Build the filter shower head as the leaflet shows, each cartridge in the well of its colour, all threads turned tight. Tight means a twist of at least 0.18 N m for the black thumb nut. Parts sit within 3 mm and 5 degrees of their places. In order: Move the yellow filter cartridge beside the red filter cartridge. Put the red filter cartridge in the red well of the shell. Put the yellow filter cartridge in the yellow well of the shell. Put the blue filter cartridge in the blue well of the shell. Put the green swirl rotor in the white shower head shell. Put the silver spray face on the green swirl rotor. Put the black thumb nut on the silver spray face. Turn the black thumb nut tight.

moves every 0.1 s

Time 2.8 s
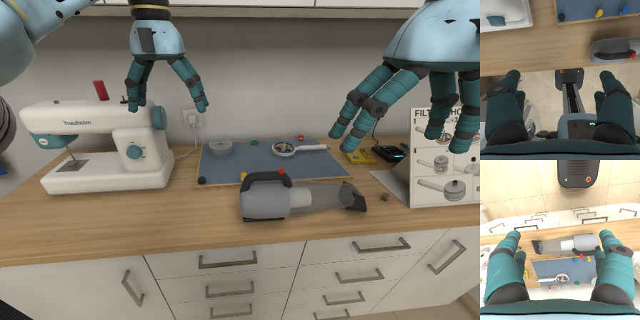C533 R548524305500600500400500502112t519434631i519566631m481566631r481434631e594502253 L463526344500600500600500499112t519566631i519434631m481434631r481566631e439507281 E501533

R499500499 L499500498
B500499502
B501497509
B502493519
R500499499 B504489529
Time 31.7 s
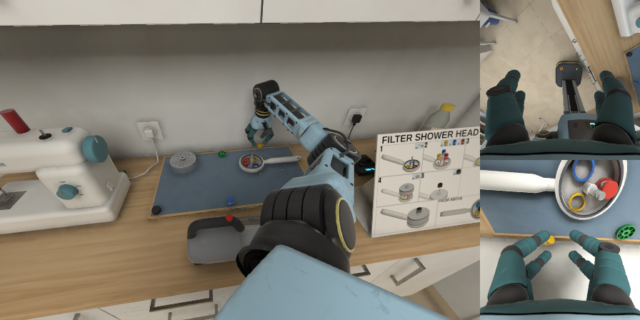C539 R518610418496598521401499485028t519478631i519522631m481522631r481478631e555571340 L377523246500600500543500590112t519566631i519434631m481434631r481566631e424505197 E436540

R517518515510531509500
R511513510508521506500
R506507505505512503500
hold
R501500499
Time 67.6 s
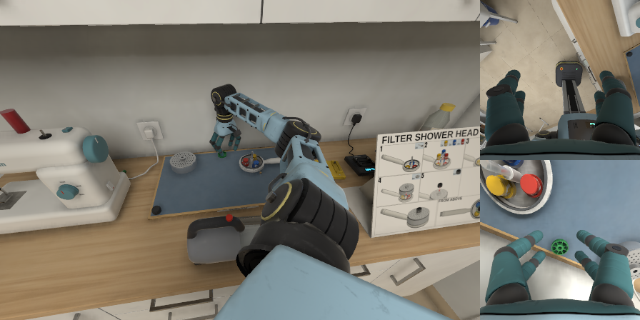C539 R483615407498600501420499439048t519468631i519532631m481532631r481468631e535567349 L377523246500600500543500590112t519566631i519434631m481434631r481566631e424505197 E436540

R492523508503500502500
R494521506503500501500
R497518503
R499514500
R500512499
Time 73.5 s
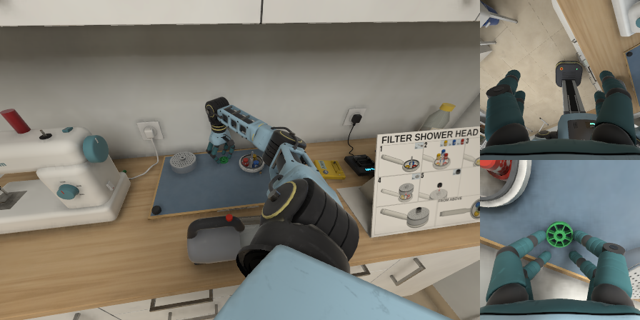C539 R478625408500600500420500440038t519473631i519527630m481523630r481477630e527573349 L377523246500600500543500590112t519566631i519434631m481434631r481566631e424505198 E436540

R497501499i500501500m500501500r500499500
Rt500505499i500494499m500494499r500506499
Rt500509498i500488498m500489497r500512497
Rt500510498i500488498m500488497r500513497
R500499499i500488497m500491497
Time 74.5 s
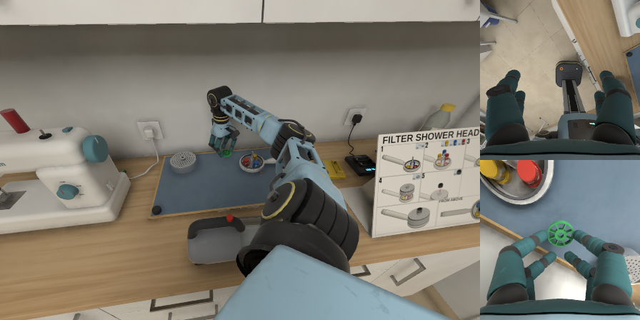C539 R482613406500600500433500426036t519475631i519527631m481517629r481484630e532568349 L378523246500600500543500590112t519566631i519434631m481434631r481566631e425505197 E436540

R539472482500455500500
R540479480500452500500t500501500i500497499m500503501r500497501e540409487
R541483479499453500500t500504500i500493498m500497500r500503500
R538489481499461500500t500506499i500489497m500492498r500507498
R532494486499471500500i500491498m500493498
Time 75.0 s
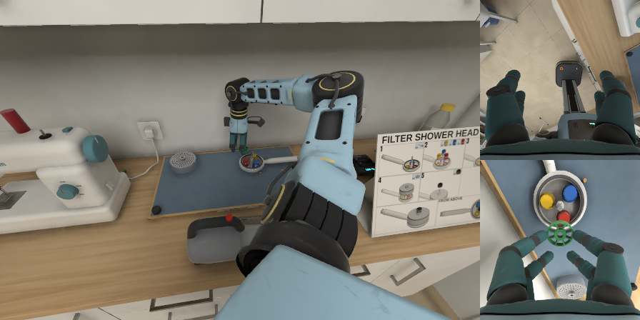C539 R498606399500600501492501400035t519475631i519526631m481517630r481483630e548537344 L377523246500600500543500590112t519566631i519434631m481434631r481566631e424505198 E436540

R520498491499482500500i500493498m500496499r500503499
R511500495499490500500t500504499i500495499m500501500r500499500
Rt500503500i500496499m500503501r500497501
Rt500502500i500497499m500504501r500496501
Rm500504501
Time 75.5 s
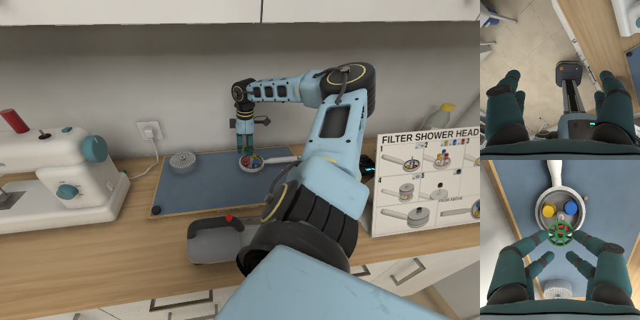C539 R502606398500600500504500400035t519475631i519527631m481517630r481482630e551532341 L377523246500600500543500590112t519566631i519434631m481434631r481566631e424505197 E436540

Ri500497500r500497501
Rt500502500i500498500
R501499499m500502501
hold
Rr500499500
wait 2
R504497499
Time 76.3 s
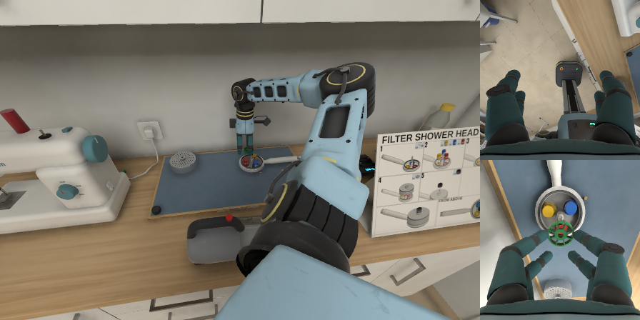C539 R502606398500600500504500400036t519475632i519527631m481521631r481480631e551532341 L377523246500600500543500590112t519566631i519434631m481434631r481566631e424505197 E436540

R508496499
R511496499
R510498499
R507501499
R504503499
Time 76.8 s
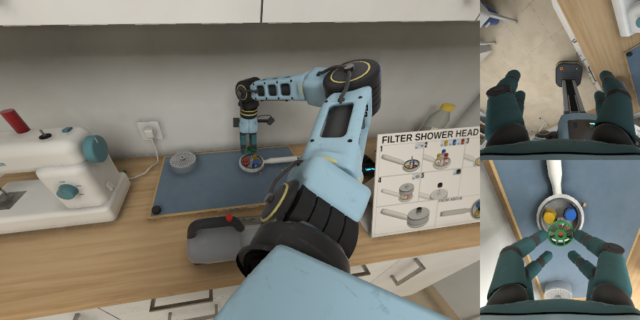C539 R505605398500600500504500400036t519475632i519527631m481521631r481480631e552531340 L377523246500600500543500590112t519566631i519434631m481434631r481566631e424505198 E436540

R502504499
R501504499
R500505499
R500508498
R501512498
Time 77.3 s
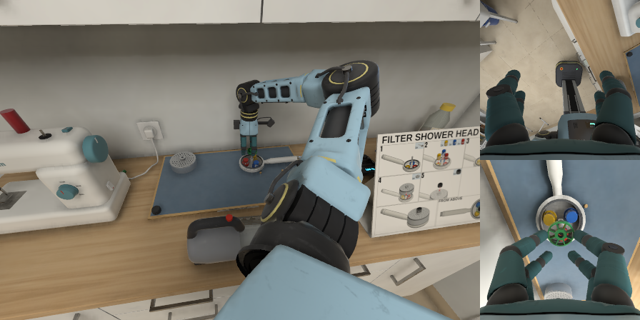C539 R505608398500600500504500400036t519475632i519527631m481521631r481480631e552532340 L377523246500600500543500590112t519566631i519434631m481434631r481566631e424505197 E436540

R501517498
R501518499
R500516499
R500511499
R500506498
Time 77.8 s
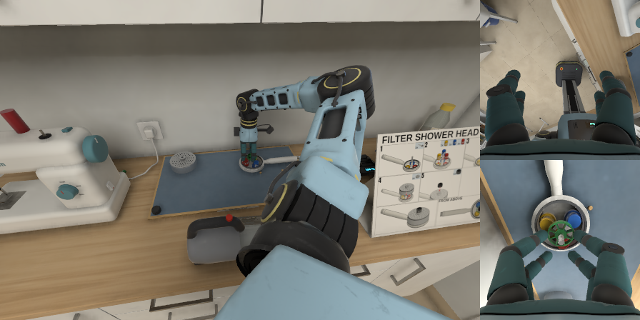C539 R506615398500600500504500400036t519475632i519527631m481521631r481480631e551534342 L377523246500600500543500590112t519566631i519434631m481434631r481566631e424505197 E436540

R501502498
hold
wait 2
Rt500501500i500499500
Rt500501500i500499500
Rt500498500i500502500m500502500r500498500
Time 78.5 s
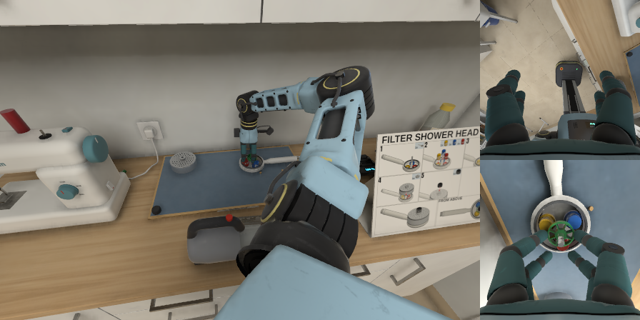C539 R506616398500600500504500400036t519475632i519528631m481521631r481480631e551534342 L377523246500600500543500590112t519566631i519434631m481434631r481566631e424505198 E436540

Rt500496500i500504500m500504500r500496500
Rt500494500i500506500m500509500r500492500
Ri500504500r500492500
Rt500498499i500499500
Ri500498500
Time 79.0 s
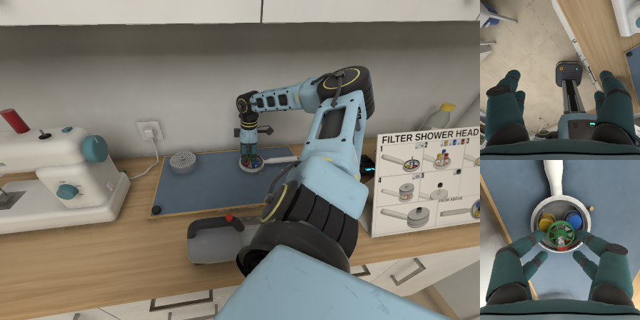C539 R506616398500600500504500400047t519469631i519532631m481529631r481472631e551534342 L377523246500600500543500590112t519566631i519434631m481434631r481566631e424505197 E436540

R498496498500499500500t500506500i500495500m500496500r500503501
R490488498500496500500t500505500i500495500r500504500
R478482497500489500500t500502500i500498500m500499500r500501500
R464482496500474500500t500503499i500492499m500494499r500506499
R452486495500461500500t500501500i500497500m500499500r500501500
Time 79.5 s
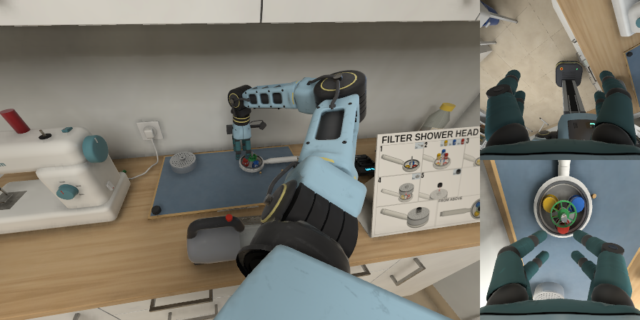C539 R499611398500600500516500401037t519474631i519527631m481526631r481474631e549536343 L377523246500600500543500590112t519566631i519434631m481434631r481566631e424505198 E436540

R441490494501453501500t500503499i500495499m500495499r500504499
R437493495501452501500t500500501i500501500m500501500r500499500e464585518
R436494495501452501500i500501500e447587514
R433494494500451501500
R430494492501450500500
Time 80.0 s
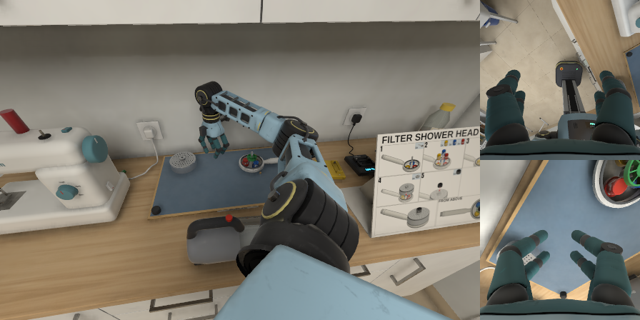C539 R470608396499600499581500442033t519475632i519525631m481525631r481475631e533566349 L377523246500600500543500590112t519566631i519434631m481434631r481566631e424505197 E436540

R429494491501450500500
R431495492502451500500
R437496493502455501500
R450498495502464501500
R466498496502474501500
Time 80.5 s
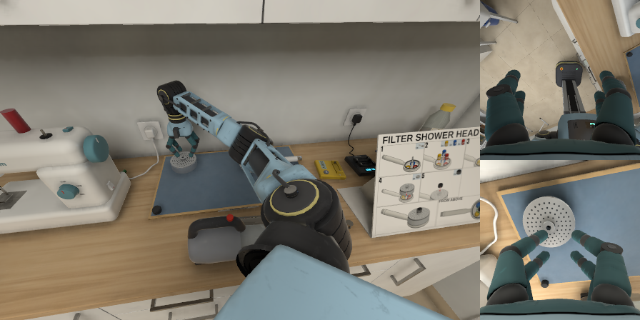C539 R444607393500600499600500503034t519475632i519525631m481525631r481475631e506570349 L378523246500600500543500590112t519566631i519434631m481434631r481566631e425504197 E436540

R482499497501486500500
R493499498501493500500
hold
R500499499
hold
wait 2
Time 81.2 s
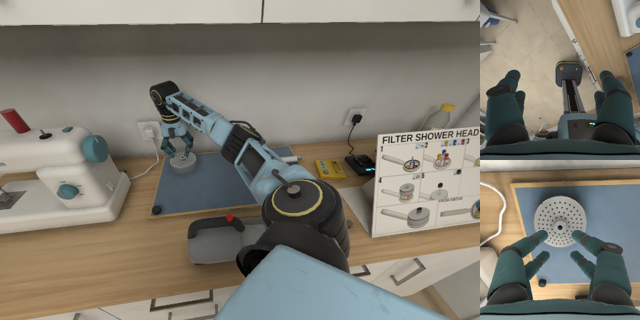C539 R441607393500600500599500513034t519475632i519525631m481525631r481475631e500568348 L378523246500600500543500590112t519566631i519434631m481434631r481566631e425504197 E436540

R501507498
R502515497
R502519497501500501500
R502518498
R502515498
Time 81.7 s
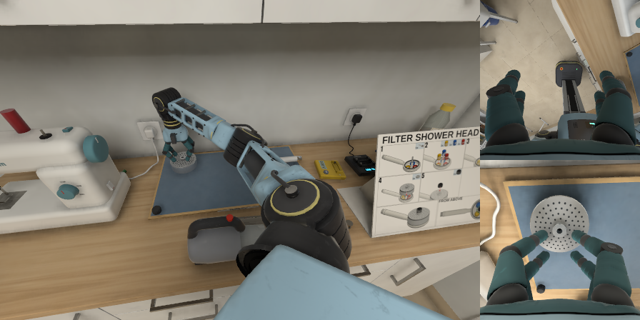C539 R441612393500600500599500512034t519475632i519525631m481525631r481475631e502571347 L378523246500600500543500590112t519566631i519434631m481434631r481566631e425504197 E436540

R501513498500500500500t500506499i500494500m500495500r500505500
R501508498i500490500m500490500r500510500
Rt500506499i500493500
Rt500505500i500495500m500496500r500504500
Rt500499500i500499500m500499500r500501500
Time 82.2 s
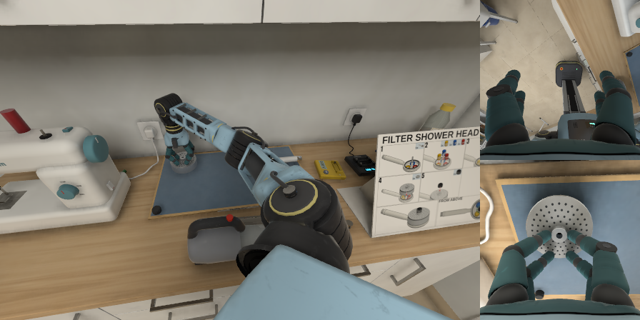C539 R441617393500600500599500512021t519481631i519518631m481517631r481483631e503572347 L378523246500600500543500590112t519566631i519434631m481434631r481566631e425504197 E436540

Rt500505499i500491497m500494498r500506498
Rt500510496i500482493m500485494r500515494
Rt500515494i500477489m500479490r500520490
R501497498i500478490m500484492r500516492
R502484498t500515495i500477490m500489495r500511495
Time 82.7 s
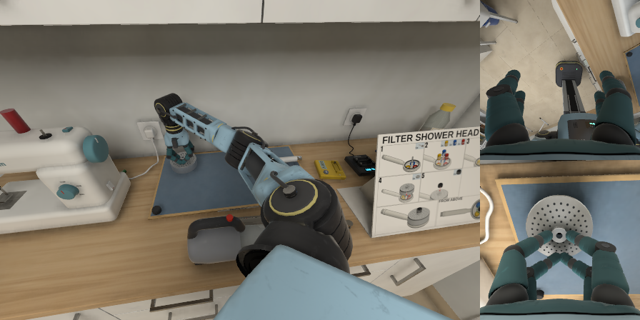C539 R441617393500600500599500512017t519482630i519516631m481506626r481494626e503572347 L378523246500600500543500590112t519566631i519434631m481434631r481566631e425505197 E436540

R507469498
R524458497500499500500
R544456495i500491496m500489495r500511495
R563466494500498500500t500494503i500512505m500509504r500491504
R562479494e562485506
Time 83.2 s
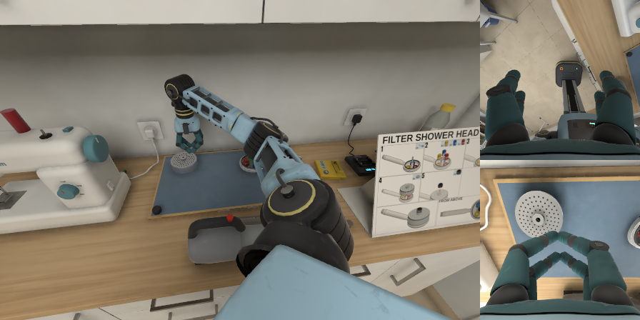C539 R453602392499600501599501514000t519491628i519504627m481506627r481494627e515568350 L378523246500600500543500590112t519566631i519434631m481434631r481566631e425504197 E436540

R542491495t500495503
hold
Rr500498501
hold
hold
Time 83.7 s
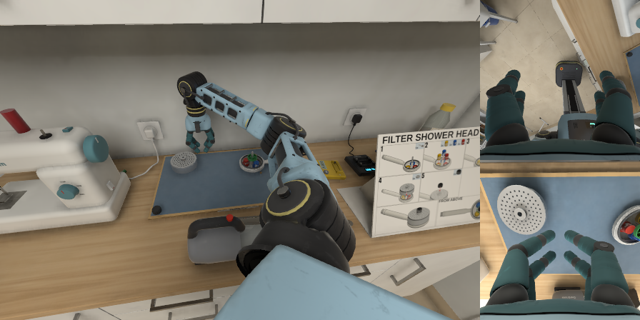C539 R463600391500600500599500514012t519486631i519514631m481514631r481485631e526565351 L377524246500600500543500590112t519566631i519434631m481434631r481566631e425505197 E436540

hold
R490505499t500497500i500503500m500503500r500498500
R476511500t500489500i500511500m500511500r500490500
R462518501i500510500
R457520501
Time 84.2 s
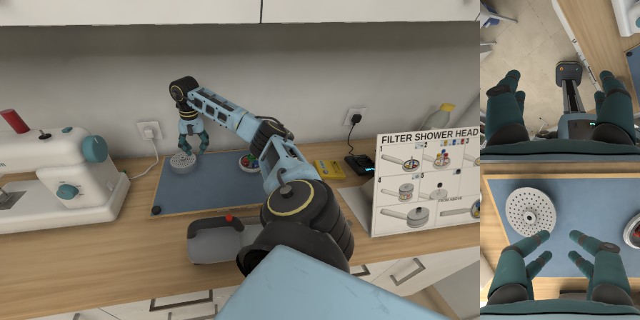C539 R454604392500600500599500514030t519476631i519523631m481523631r481478631e518567351 L377523246500600500543500590112t519566631i519434631m481434631r481566631e425505197 E436540

R458522501m500504500
R463521501
R474519500
R485518499
R494517499501500500500
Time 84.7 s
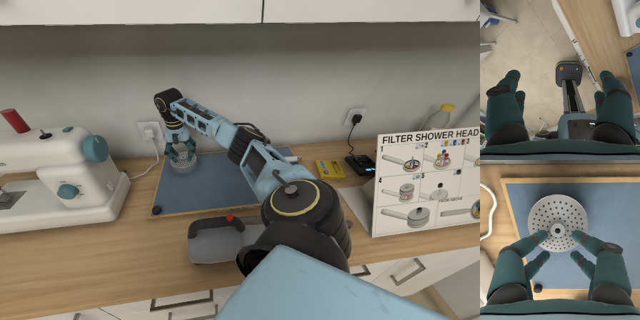C539 R442613393500600500599500514034t519475631i519525631m481525631r481475631e504570348 L378523246500600500543500590112t519566631i519434631m481434631r481566631e425504197 E436540

R499516499
R500511499
hold
hold
hold
Rt500511500i500490500m500490500r500510500
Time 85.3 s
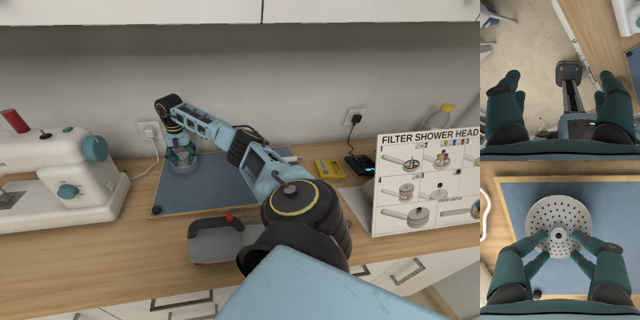C539 R442617393500600500599500514034t519475631i519525631m481525631r481476631e503571348 L378523246500600500543500590112t519566631i519434631m481434631r481566631e425505197 E436540

Rt500505499i500492498m500492498r500508498
Rt500511497i500483495m500483495r500517495
Rt500513494i500478491m500478491r500522491
Ri500481492m500482493r500518492
R501499498t500513495i500480492m500488495r500513494
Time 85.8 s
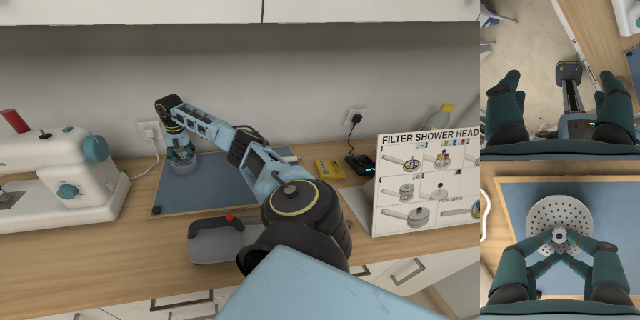C539 R442617393500600500599500514018t519482629i519516629m481506626r481494626e504571348 L378523246500600500543500590112t519566631i519434631m481434631r481566631e425505197 E436540

Rt500513496m500492497r500508497
hold
hold
R501493499
R501486499
R502473498
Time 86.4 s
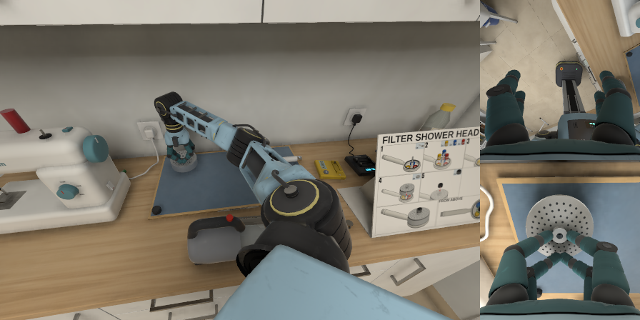C539 R442615393500600500599500514017t519483630i519517630m481506626r481494627e504571348 L378523246500600500543500590112t519566631i519434631m481434631r481566631e425504197 E436540

R507464497
R523456496500499500500
R543457495
R562468494499498500500
R574482494
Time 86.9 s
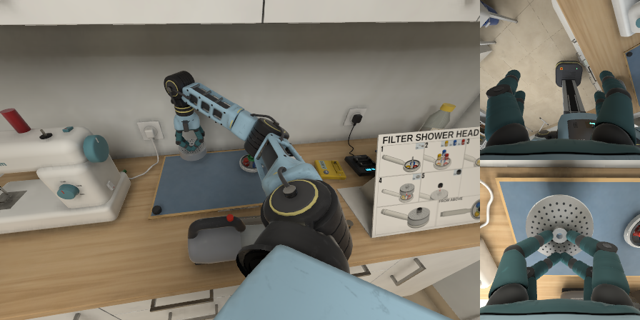C539 R453600392499600501599500515017t519483630i519517630m481506626r481494627e516566351 L378523246500600500543500590112t519566631i519434631m481434631r481566631e425504197 E436540

R580491493499498500500
R581494492499498499500
R581494491499497499500
R580494490
R579495491499498500500
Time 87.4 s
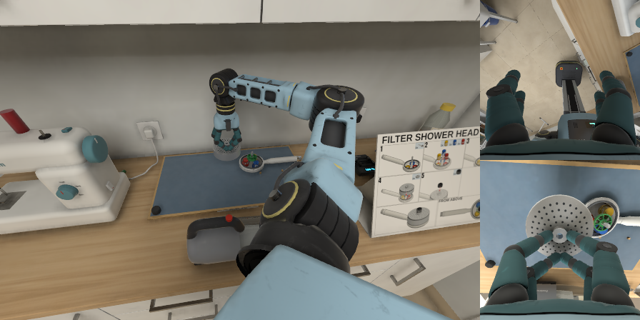C539 R490597389500600500598500520017t519483630i519517630m481506626r481494627e549544345 L377523246500600500543500590112t519566631i519434631m481434631r481566631e424505197 E436540

R576497492
R564499494499499500500
R548500495e521485477
R528500497
R514500498
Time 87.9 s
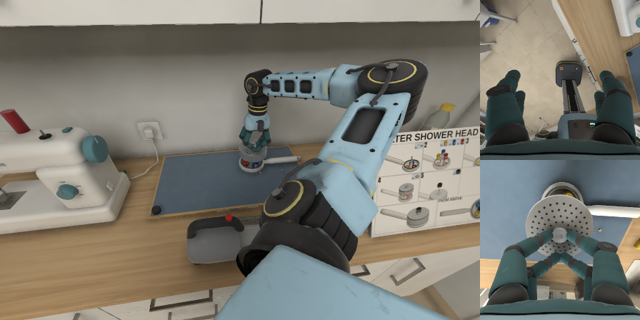C539 R512597387499600499598501521017t519483630i519517630m481506626r481494627e562529331 L377523246500600500543500590112t519566631i519434631m481434631r481566631e424505198 E436540

hold
hold
hold
hold
hold
R499500506
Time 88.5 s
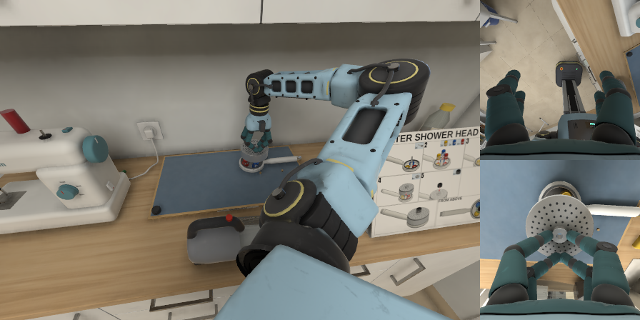C539 R513597387500600499598500521017t519483630i519517630m481506626r481494627e563529331 L377523246500600500543500590112t519566631i519434631m481434631r481566631e424505197 E436540

R498501512
R497504515
R497507513
R498511508
R499515504
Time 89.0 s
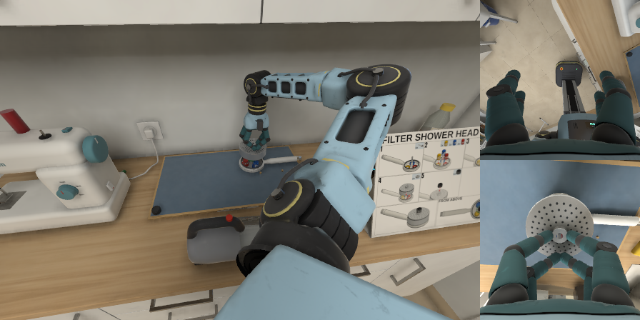C539 R511600393500600499598500521017t519483630i519517630m481506626r481494627e560532335 L377523246500600500543500590112t519566631i519434631m481434631r481566631e424505197 E436540

R500518500 L501500497
R501519499
R500517498
R500515498
R500513498
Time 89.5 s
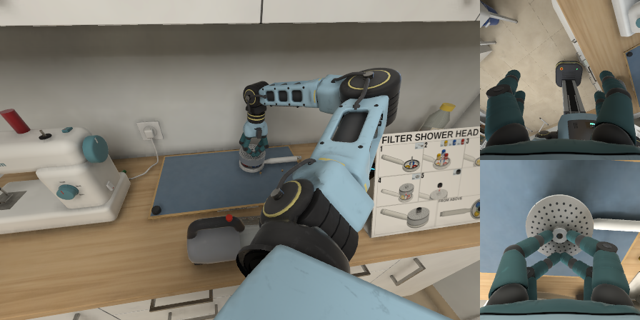C539 R511608393500600499598500521017t519483630i519517630m481506626r481494627e559534336 L377523246500600500543500590112t519566631i519434631m481434631r481566631e424505197 E436540

R501513499
R501512498
R501509499
R501505498
hold
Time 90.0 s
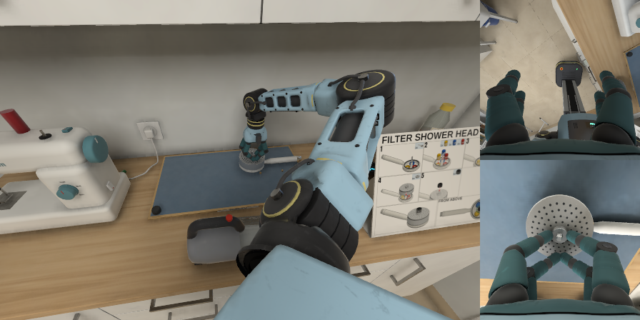C539 R511612393500600499598500521017t519483630i519517630m481506626r481494627e558535337 L377523246500600500543500590112t519566631i519434631m481434631r481566631e424505197 E436540

R500501498
hold
hold
R500488499
R500473499
R501451499
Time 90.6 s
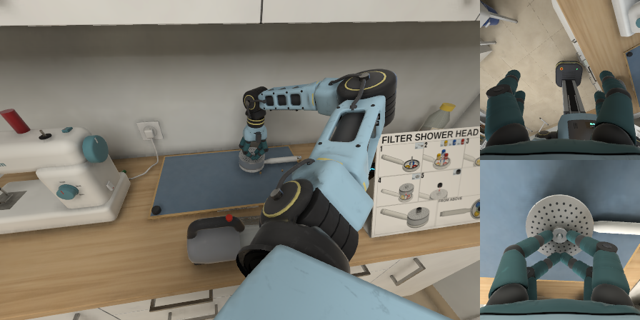C539 R511610393500600499598500521017t519483630i519517630m481506626r481494627e559534337 L377523246500600500543500590112t519566631i519434631m481434631r481566631e424505197 E436540

R501440496
R503450486
R505471478500499500500
R505497480
R503513488
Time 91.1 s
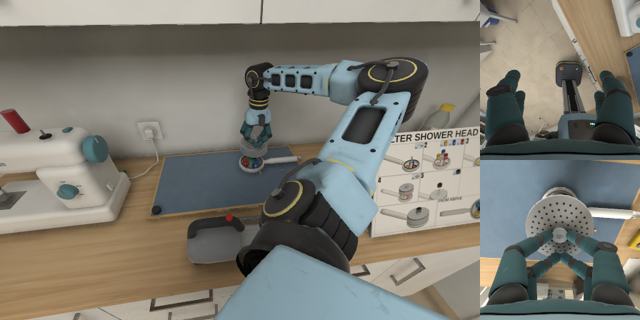C539 R512593389500600500598500521017t519483630i519517630m481506626r481494627e563528331 L377523246500600500543500590112t519566631i519434631m481434631r481566631e424505197 E436540

R501516495
R500510498
hold
R501500498
hold
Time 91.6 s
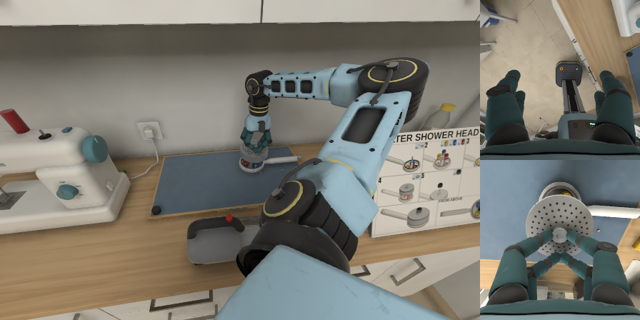C539 R512598387500600499598500522017t519483630i519517630m481506626r481494627e563528331 L377523246500600500543500590112t519566631i519434631m481434631r481566631e424505197 E436540

hold
hold
hold
R499499506
R497499512
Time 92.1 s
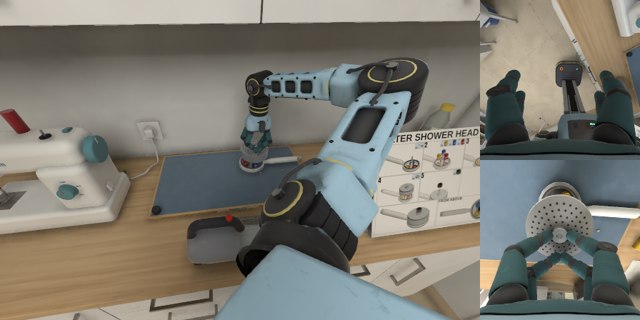C539 R512598388500600499598500522017t519483630i519517630m481506626r481494627e562529331 L377523246500600500543500590112t519566631i519434631m481434631r481566631e424505197 E436540

R496502515
R497506513
R498512508
R500515503
R500518500
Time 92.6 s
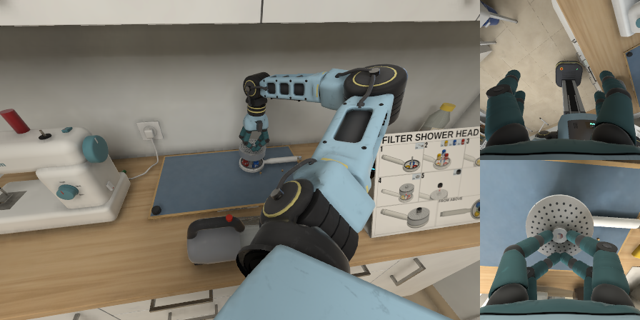C539 R511601393500600499598500522017t519483630i519517630m481506626r481494627e559532335 L377523246500600500543500590112t519566631i519434631m481434631r481566631e424505197 E436540

R501518499
R501517498
R500515498
R500514498
R500514499
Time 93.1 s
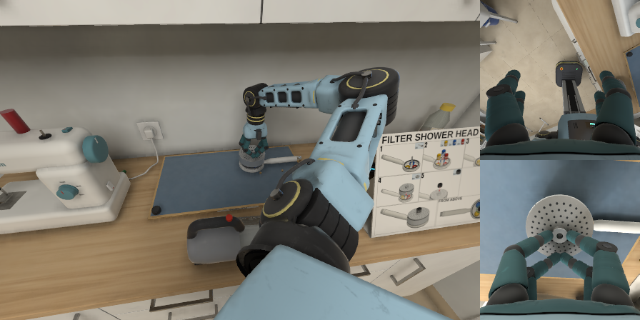C539 R511608393500600499598500522017t519483630i519517630m481506626r481494627e558533337 L377523246500600500543500590112t519566631i519434631m481434631r481566631e424505197 E436540

R501512499
R501509499
hold
R500502498
hold
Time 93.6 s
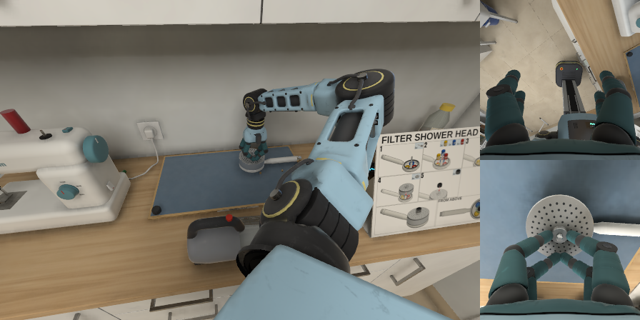C539 R511613394500600500598500522017t519483630i519516630m481506626r481494627e558534338 L377523246500600500543500590112t519566631i519434631m481434631r481566631e424505198 E436540

hold
hold
R501500499500500500500
hold
hold
R500500499i501479491
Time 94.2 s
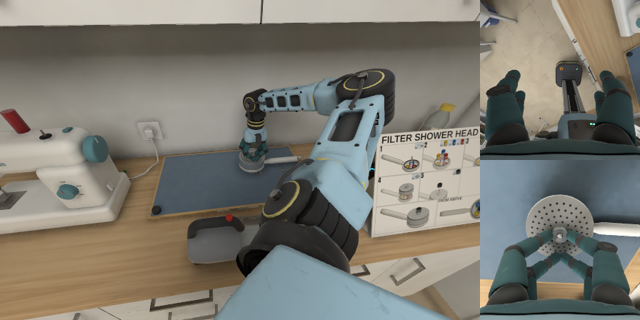C539 R511613394500600500598500522017t519483630i519516630m481506626r481494627e558534337 L377523246500600500543500590112t519566631i519434631m481434631r481566631e424505198 E436540

R501499499500500500500
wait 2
R500499498
Rt499512496i500480491m500493496r500507496
Rt500506498i500490496m500497498r500503498
Rt500499500i500501500m500502500r500498500
Rt500498500i500502500m500504500r500496500
